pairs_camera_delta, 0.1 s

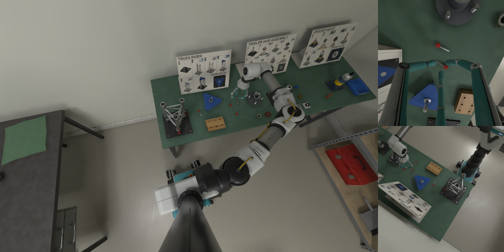R 373 -233 1131, 1 35 94, -14 93 -34, 29, tips 0 -21 200, 18 10 199, -18 11 200. Base. Camera 1866, -1 -36 -93

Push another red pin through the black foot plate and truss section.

position x=+26 y=-11 z=+25 rotation rx=-3.7 ry=-1.2 rz=-2.2 grip=+1 thumb thumb_x=+0 thumb_y=+0 thumb_z=+0 index index_x=+0 index_y=+0 index_z=+0 middle middle_x=+0 middle_y=+0 middle_z=-1 | base forward=+0 left=+0 turn_left=+0.0
